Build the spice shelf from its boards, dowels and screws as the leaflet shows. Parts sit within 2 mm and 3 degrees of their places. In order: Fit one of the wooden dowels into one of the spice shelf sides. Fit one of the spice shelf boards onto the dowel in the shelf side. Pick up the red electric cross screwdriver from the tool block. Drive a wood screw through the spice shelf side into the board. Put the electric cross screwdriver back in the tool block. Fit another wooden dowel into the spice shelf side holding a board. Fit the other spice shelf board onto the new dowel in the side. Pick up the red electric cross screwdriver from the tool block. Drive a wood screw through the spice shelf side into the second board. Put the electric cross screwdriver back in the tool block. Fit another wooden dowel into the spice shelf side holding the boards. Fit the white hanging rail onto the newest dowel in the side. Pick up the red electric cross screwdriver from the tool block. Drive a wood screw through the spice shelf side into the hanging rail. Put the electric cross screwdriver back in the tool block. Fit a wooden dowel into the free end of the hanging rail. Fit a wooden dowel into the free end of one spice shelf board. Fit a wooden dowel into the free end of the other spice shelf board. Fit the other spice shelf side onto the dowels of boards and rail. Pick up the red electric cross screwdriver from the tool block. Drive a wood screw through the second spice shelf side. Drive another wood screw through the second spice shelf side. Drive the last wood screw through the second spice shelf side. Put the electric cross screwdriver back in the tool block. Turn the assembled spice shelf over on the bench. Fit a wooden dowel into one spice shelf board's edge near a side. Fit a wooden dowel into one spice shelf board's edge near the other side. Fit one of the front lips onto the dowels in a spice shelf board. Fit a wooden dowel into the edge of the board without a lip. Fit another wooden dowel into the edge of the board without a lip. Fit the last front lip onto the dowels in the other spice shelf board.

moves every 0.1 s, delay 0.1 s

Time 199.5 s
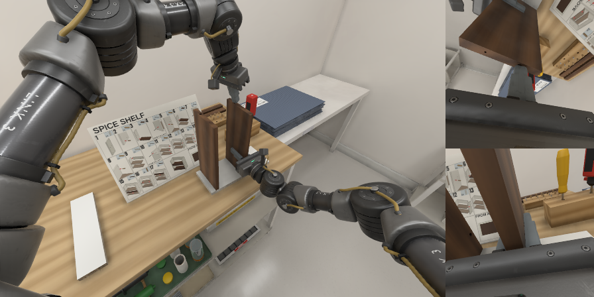C542 R509630396444499583583500556015e585594304 L509578399524593528426499567000e451515333 E512542

hold
hold
R500501500
R500500500
R500500500499499500517 L500522501
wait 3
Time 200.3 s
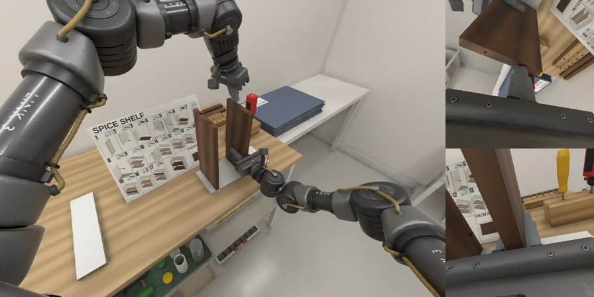C542 R509630395444500583583500556030e585594305 L509578399524593528426499567000e451515333 E512542

hold
hold
hold
R502503500 L501520501
R506503496 L501517501
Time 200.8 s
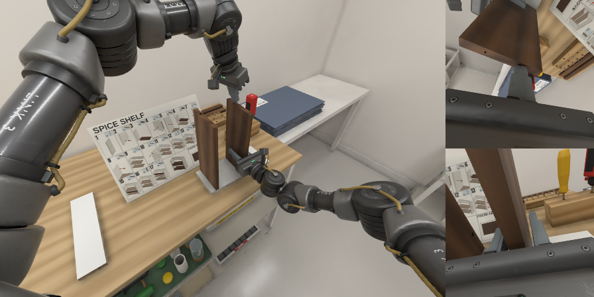C542 R509630395444500583583500556032e586594305 L509578399524593528426499567000e451515333 E512542

R512502487 L501511501
R518501477e526493494 L501504501
R524501467e535497488 L501495500
R526501463e538503482 L501487499
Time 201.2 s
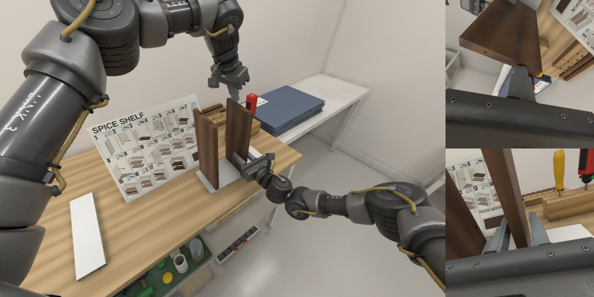C542 R516630385444501583583500556032e596592300 L509578398523594526426500567000e453514331 E512542

R521499469 L501482499
R513498479 L500485498
R505500490 L499493499
R502502497
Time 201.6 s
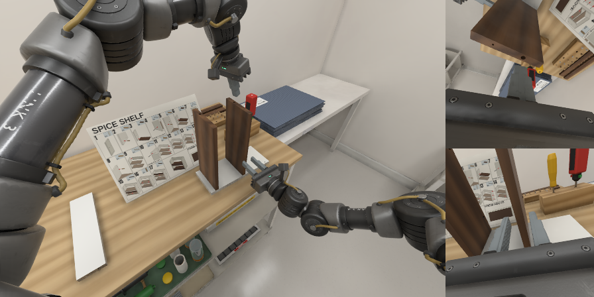C542 R522630376444500583583500556032e605592296 L509572398523594526426500567000e455512330 E512542

L499501502
hold
hold
hold
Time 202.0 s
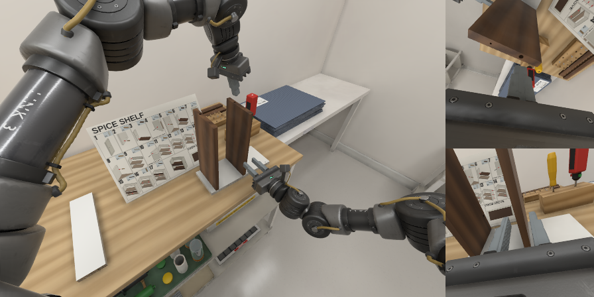C542 R522630375444500583583500556032e605593295 L509572398523594525426500567000e456512329 E512542

R499500500
L500501500
hold
hold
